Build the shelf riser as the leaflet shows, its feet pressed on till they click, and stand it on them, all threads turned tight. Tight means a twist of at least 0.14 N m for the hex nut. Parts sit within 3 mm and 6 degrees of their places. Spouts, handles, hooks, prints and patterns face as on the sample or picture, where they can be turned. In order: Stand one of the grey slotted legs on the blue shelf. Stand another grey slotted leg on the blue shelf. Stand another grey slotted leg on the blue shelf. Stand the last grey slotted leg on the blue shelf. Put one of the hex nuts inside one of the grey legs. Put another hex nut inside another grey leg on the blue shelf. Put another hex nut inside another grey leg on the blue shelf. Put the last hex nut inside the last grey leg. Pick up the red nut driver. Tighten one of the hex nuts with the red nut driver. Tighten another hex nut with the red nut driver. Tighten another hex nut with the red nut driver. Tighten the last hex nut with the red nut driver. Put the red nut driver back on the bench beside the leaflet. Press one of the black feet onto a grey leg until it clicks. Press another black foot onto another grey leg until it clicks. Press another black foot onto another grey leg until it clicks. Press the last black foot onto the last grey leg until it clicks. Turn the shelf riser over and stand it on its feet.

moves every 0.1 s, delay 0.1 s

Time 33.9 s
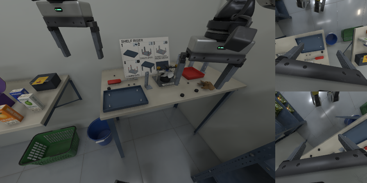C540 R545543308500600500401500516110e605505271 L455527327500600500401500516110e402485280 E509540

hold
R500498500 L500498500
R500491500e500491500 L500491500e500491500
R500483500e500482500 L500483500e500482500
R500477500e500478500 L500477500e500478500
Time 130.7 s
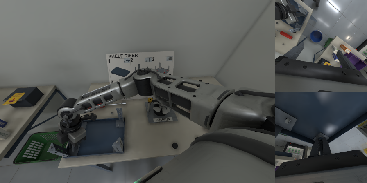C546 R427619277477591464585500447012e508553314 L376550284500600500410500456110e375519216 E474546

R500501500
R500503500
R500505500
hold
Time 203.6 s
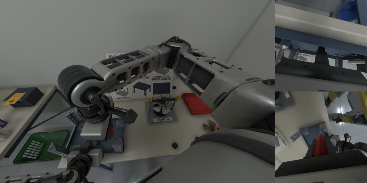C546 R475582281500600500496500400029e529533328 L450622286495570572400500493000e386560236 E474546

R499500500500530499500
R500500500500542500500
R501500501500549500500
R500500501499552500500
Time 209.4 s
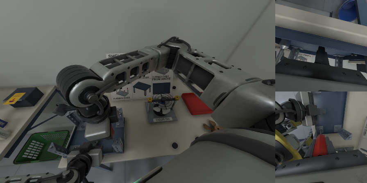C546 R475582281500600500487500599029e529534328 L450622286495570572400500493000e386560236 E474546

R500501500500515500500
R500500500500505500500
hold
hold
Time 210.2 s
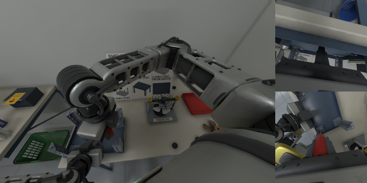C546 R475582281500600500530500595029e528534328 L450622286495570572400500493000e386560236 E474546

R500501501500514500500
R500501501500505500500
hold
hold
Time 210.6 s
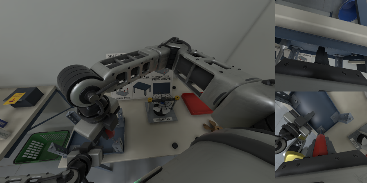C546 R475582281500600500542500591029e529534328 L450622286495570572400500493000e386560236 E474546

R499501500500510500500
R499501500500521500500
R500501500500525500500
R500501500500523500500e500497500
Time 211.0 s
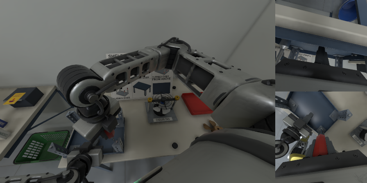C546 R475582281500600500564500577029e529534328 L450622286495570572400500493000e386560236 E474546

R500501501500514500500
hold
hold
R499501500500511500500
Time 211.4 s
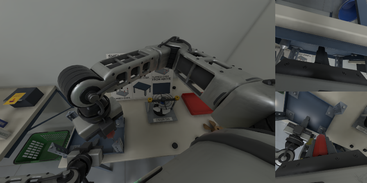C546 R475582281500600500573500568029e529533328 L450622286495570572400500493000e386560236 E474546

R499501500500521500500
R500501500500524500500
R500501501500523500500
R500501501500514500500
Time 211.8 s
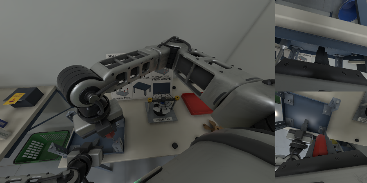C546 R475582281500600500592500540029e529533328 L450622286495570572400500493000e386560236 E474546

R500501500500505500500
hold
hold
R499501501500510500500
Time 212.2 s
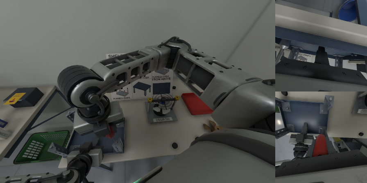C546 R475582281500600500593500536029e529533328 L450622286495570572400500493000e386560236 E474546

R499501501500521500500
R500501500500524500500
R500501500500523500500
R500501500500514500500
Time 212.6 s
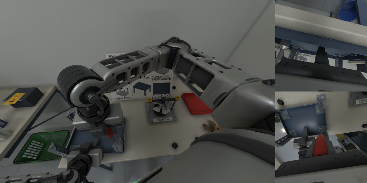C546 R475582281500600500600500507029e529534328 L450622286495570572400500493000e386560236 E474546

hold
hold
R500501501500510500500
R500501501500521500500
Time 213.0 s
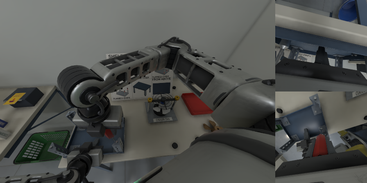C546 R475582281500600500600500496029e529534328 L450622286495570572400500493000e386560236 E474546

R500501501500525500500
R499501500500523500500
R500501500500515500500
hold
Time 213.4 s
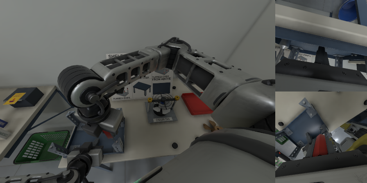C546 R475582281500600500593500464029e529534328 L450622286495570572400500493000e386560236 E474546

hold
R500501501500501500517
hold
hold
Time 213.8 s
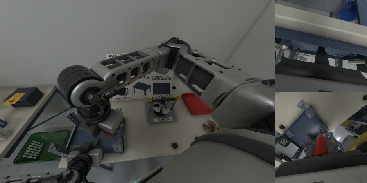C546 R475583281500600500592500462046e529534328 L450622286495570572400500493000e386560236 E474546

R499500500
R499499500500497500500
R500500500500485500500
R500500500500470500500
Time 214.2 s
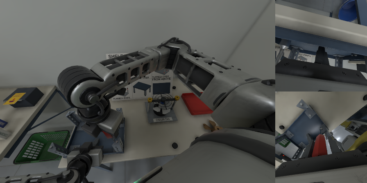C546 R475582281500600500594500466046e529534328 L450622286495570572400500493000e386560236 E474546

R500500500500458500500
R499500501500452500500
R499500501500449500500
R500500500500448500500
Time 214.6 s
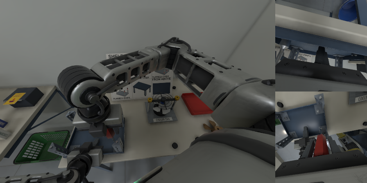C546 R475582281500600500595500530046e529534328 L450622286495570572400500493000e386560236 E474546

R500500500500448500500
R500500500500449500500
R500501501500449500500
R500501500500450500500
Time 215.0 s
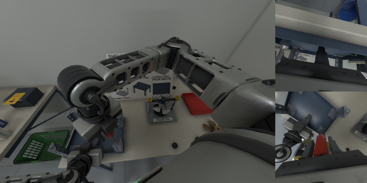C546 R475582281500600500537500593046e529534328 L450622286495570572400500493000e386560236 E474546

R500500500500457500500
R499500500500467500500
R499500501500482500500
R500500501500494500500
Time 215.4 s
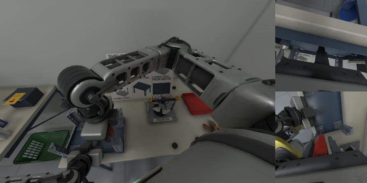C546 R475582281500600500489500599046e529534328 L450622286495570572400500493000e386560236 E474546

hold
R500500500
R500500500500500500460
R500500500500500500460
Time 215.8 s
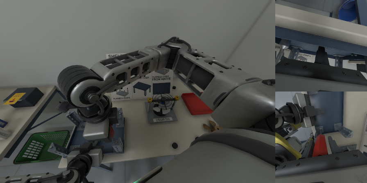C546 R475582281500600500487500599046e529534328 L450622286495570572400500493000e386560236 E474546

R499500500500500500466
hold
R499500500500501500500
R500500500500506500500
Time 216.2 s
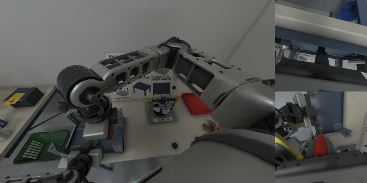C546 R475582281500600500488500599029e528534328 L450622286495570572400500493000e386560236 E474546

R500500501500511500500
R500500501500514500500
R500500501500514500500
R500500500500510500500
